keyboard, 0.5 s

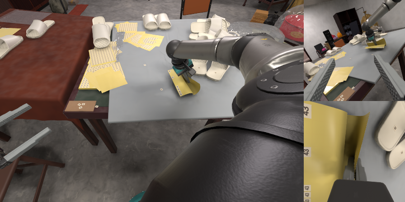R 191 510 535, 45 87 18, 82 -48 32, 2. L -307 326 191, 66 0 75, 72 28 -63, 80. Camera 531, 0 79 62, 100 0 0

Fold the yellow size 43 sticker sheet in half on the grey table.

R> x2
